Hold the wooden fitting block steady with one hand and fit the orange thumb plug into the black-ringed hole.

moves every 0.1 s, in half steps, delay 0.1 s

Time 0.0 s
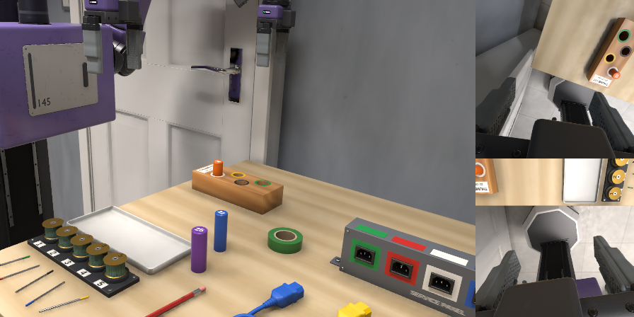C518 R445529453500600500454500411094e380479400 L522528513500600500454500411094e445464545

hold
Le507500520
Le523502549
Le536508575
Le543514585
Le548524583
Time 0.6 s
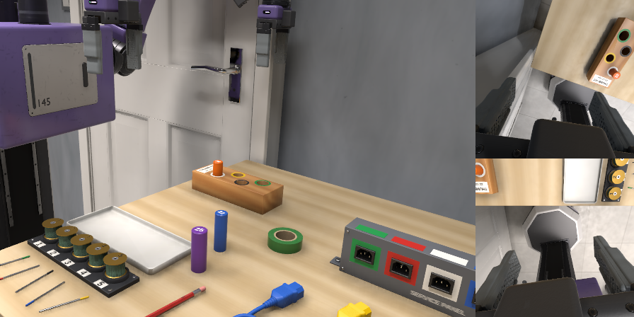C518 R445529453500600500454500411094e380479400 L522528513500600500454500411094e448464551

Le550530580
Le552538574
Le554544568
Le554550562
Le554556556
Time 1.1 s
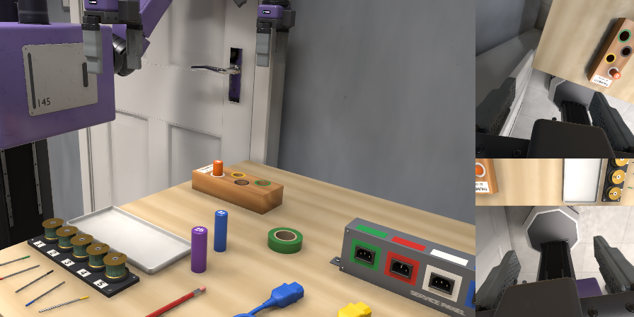C518 R443528452501600500454501411094e380479400 L521527512501600501454501411094e459471568

L518508517500500500500
R512500514
L508502510
hold
hold
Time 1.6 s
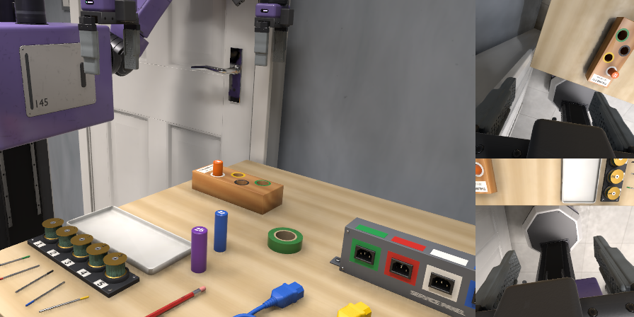C518 R444529452500600500454501411094e380479400 L521528512501600501454502411094e460472569

L506506508
Le494496492
hold
L506504508e488492486
Le494494492
hold
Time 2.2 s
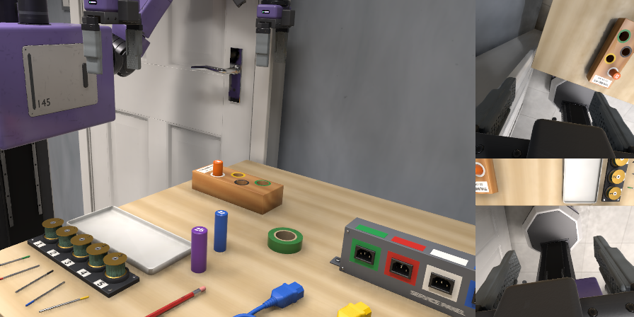C518 R445529453500600500454500411094e380479400 L522528513501600501454501411094e458471568

R500500500
hold
Le494494492
Le479484473
Le465474453
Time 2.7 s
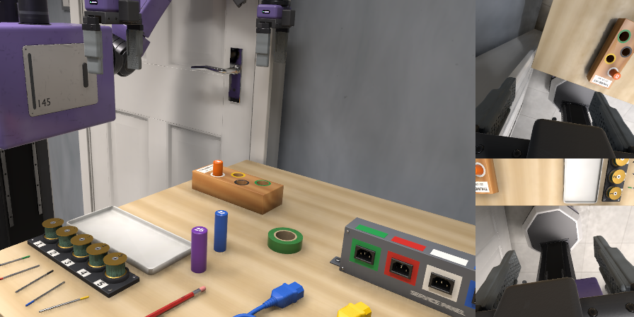C518 R445529454500600500454500411094e380479400 L522528513501600501454501411094e458470567

R498500498 Le458472439
Le456474431
Le458480427
Le464486435
hold
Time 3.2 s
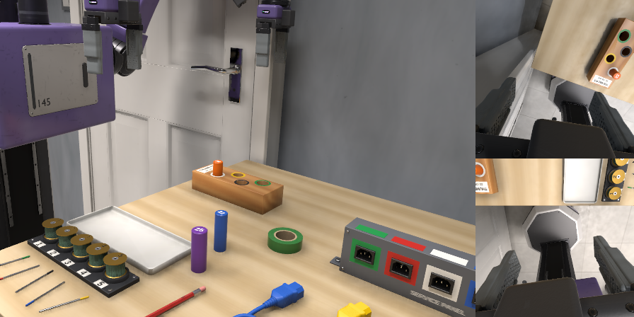C518 R445529453500600500454500411094e380479400 L522528513501600501454501411094e449465555

hold
hold
R502500502 L500502500500502500460
R508508508498500498500 L492508492500510500460
R514518516496502496500 L485518480498518500460
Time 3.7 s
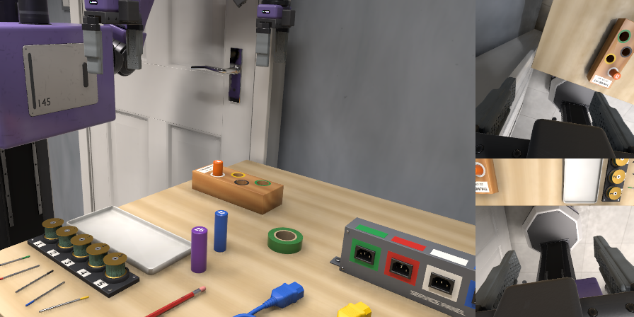C518 R445529454500600500454500411094e380479400 L522528513501600501454501411090e447464550

R521530525494502492500 L475528467498530500486
R527536531494504490500 L471536459496538500500
R533540535494504488500 L467540457496544500500
R535540537492504488500 L467540457496546500500
R533540537492504488500 L467538457496546500500
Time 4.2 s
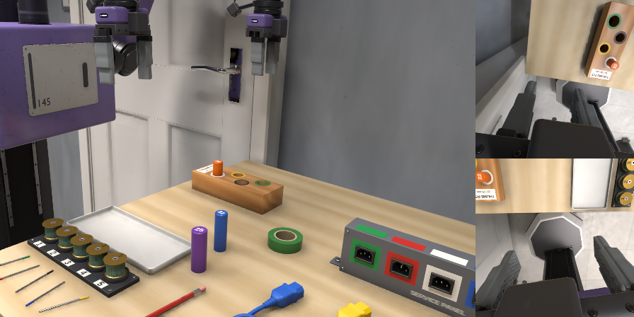C518 R449535459505600496452499412094e386478403 L517534506501600499435500424045e446464551

R533540537492506488500 L467538457496544500500
R533542535494506488500 L467538457496544500500
R533542535494504488500 L467538457496544500500
R533540535492504488500 L469538459496544500500
R533540535492504488500 L469538459494544500500
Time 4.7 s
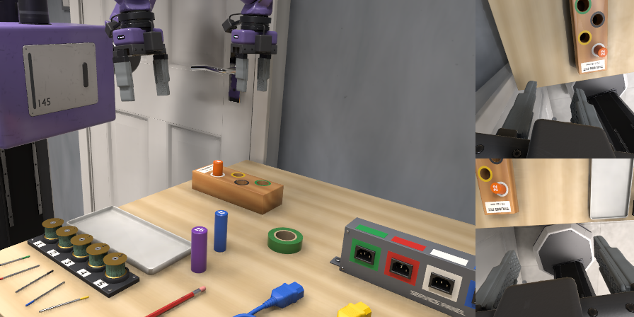C518 R457544467514599490449498414094e395478410 L510543497500600496413498451045e448464551

R533540535492504486500 L469536461494544500500
R533540535494504486500 L469534463496546500500
R533540535494504488500 L471534463496544500500
R533540535494504488500 L471534463496544500500
R533540537492504488500 L473536465496544500500
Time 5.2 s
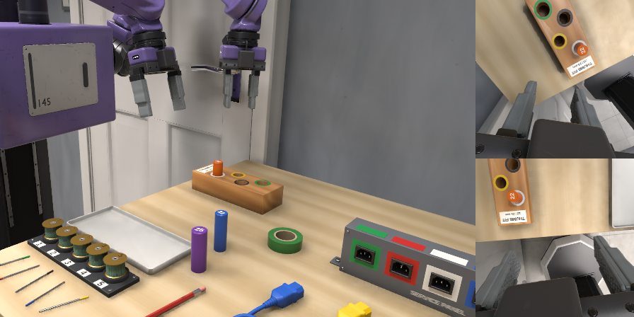C518 R464553475523596484446498416094e404478418 L503551488498600493401497484045e452466551

R533540537492504488500 L475536467496546500500
R533540535492504488500 L477536469496544500500
R531542533492504488500 L477536471494544500500
R531542533492504486500 L479536473494544500500
R531544533494504488500 L481536477496544500500
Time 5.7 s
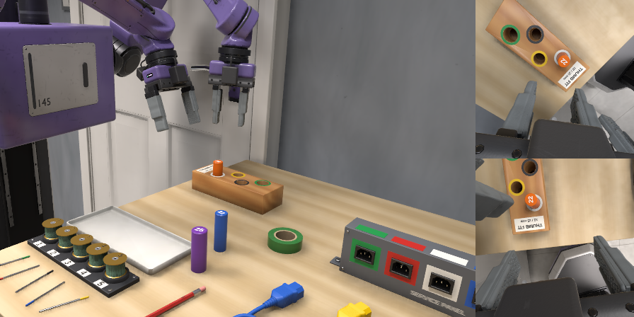C518 R472562482530593477443498418094e412481430 L497559481496600491402497518045e458470549

R531546529494504488500e526516555 L485534482496544498500
R531548525492504488500 L486534484496544498500
R527550519492504488500 L490534488496546500500
R526550515492504488500 L492530490496544500500
R520544509494504490500 L496524496496536500500
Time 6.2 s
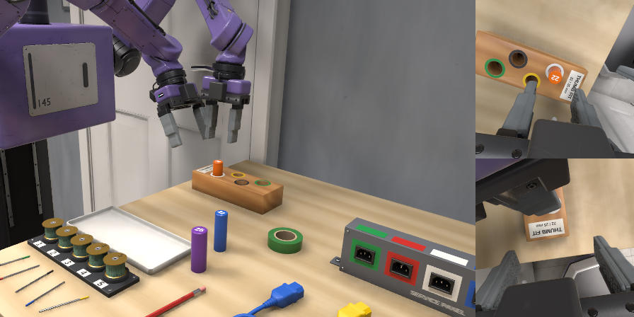C518 R479573489537588470440499420094e419485442 L494567476493599490414499551045e464474549

R514534502496502492500 L496516496496526500500
R506518500 L498508500498514500500
R502508498 L498502500
hold
hold
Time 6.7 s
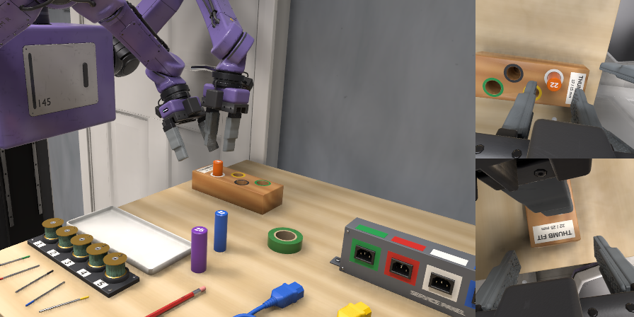C518 R482580490541585467438500421094e421488447 L493571476491599490425500566045e468477549

L500500500500500500500
R500502500 L500502500
R506512496 L498514498
R514526490 L498530498
R523542483e524536489 L498552498
R527552479e529546483 L500562498
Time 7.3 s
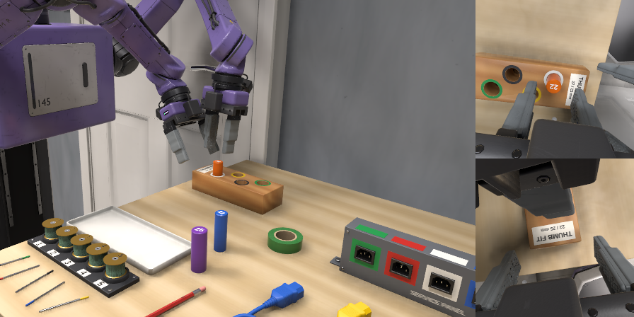C518 R483582489541585467438500421094e422489447 L493573476491599490425500566045e468478548

R525550481e527546483 L500558500
R518538485e518536489 L500544500
R508520492500500498500e510520492 L498524500
R502508498e504508496
Re502504498
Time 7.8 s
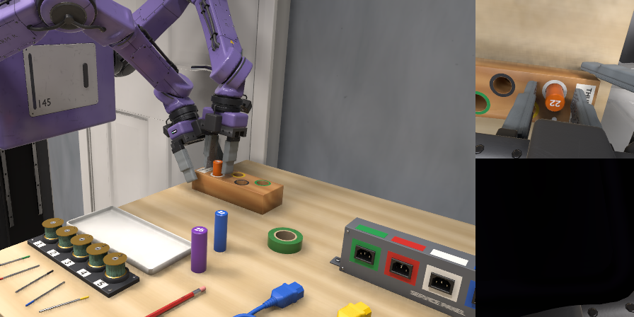C518 R487591485541585467438500421094e427498444 L493584475491599490425500566045e471482545

R500500500
hold
R500498500500500500460 L500498500500500500460
R500500500500500500460 L500498500500500500460
R500500500500500500460 L500500500500500500462
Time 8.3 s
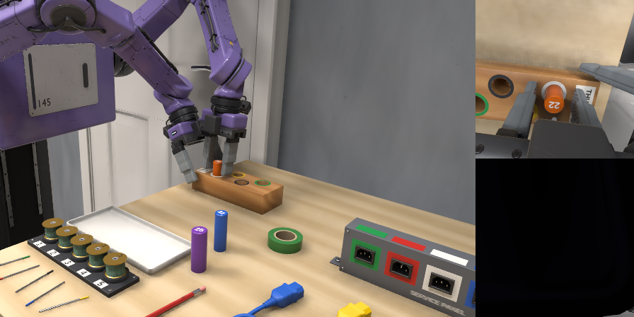C518 R487591485542585467438500421077e427498444 L493584475491599490425500566038e471482545

R500500500500500500490
R500500500500500500490 L500498500
R500502500500500500490 L500480500
L500460500
L500442500
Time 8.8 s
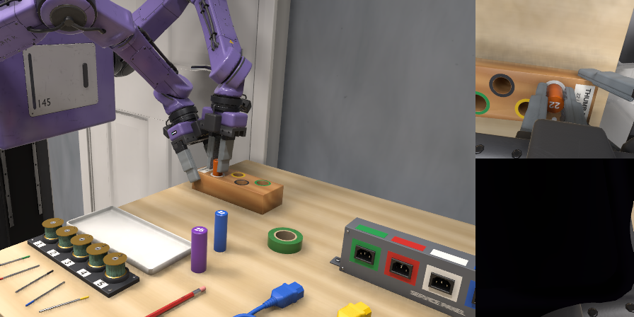C518 R487591485542585467438500421075e427498444 L493582475491599490425500566021e471481545

L500438500
L502446498
L506458494
L525472483
L543484467
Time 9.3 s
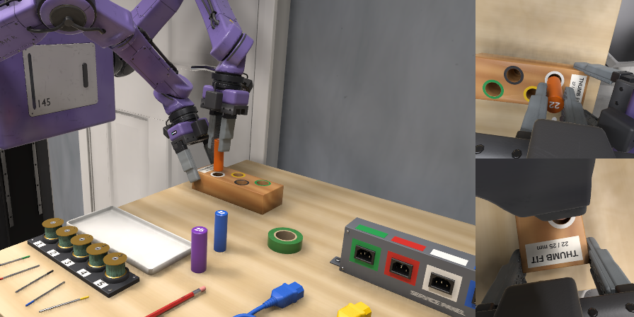C518 R487591485542585467438500421075e427498444 L493571475491599489425500566021e468478549

L559500454
L562512450
L551520460
L533522473
L516518486
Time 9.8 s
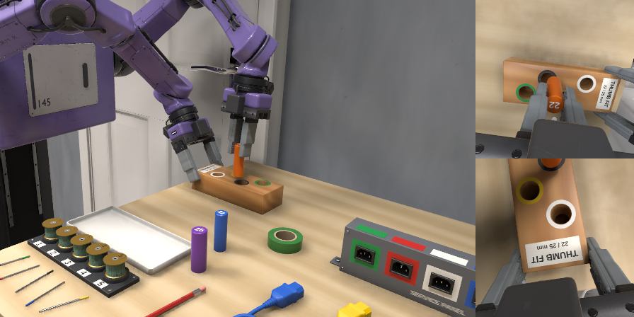C518 R487591485542585467438500421075e427498444 L505572466490599490425499566021e472484540

hold
hold
hold
L500502502
L500504502
L500510502
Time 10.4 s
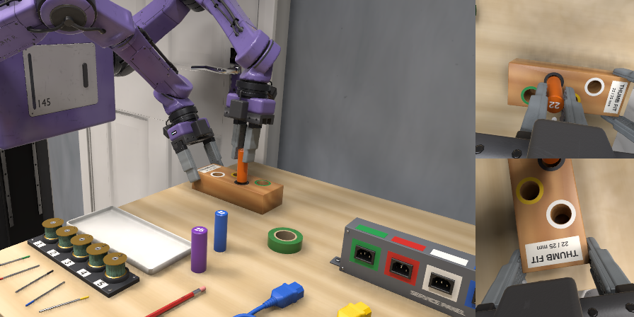C518 R487591485542585467438500422075e427498444 L506574465491599490425500566021e473486538

L500518500
L500528500
L500536500
L500540500
L500538500
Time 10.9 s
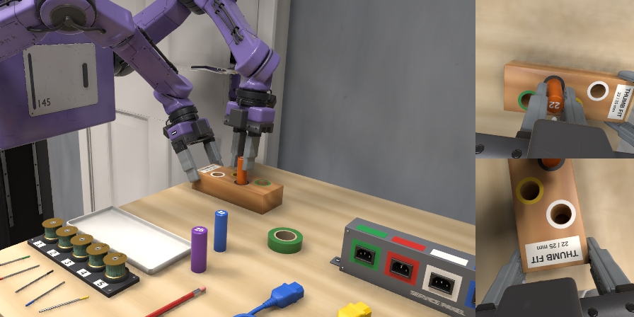C518 R487591485542585467438500422075e427498444 L506579465491599490425500566021e474488537

L500532500
L500524500
hold
L500504500
hold
hold
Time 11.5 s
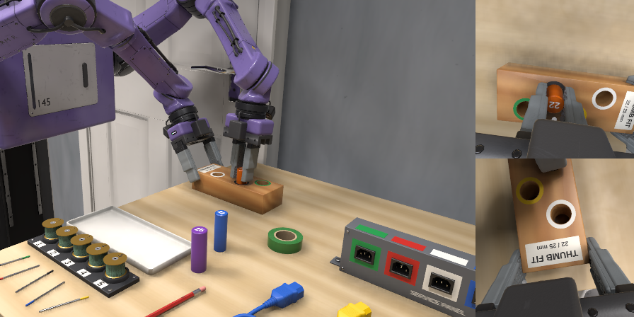C518 R487591485542585467438500422075e427498444 L506584465491599490425500566021e476490536

R500502500500500500519 L500504500500500500524
hold
hold
hold
R498490502 L500488500
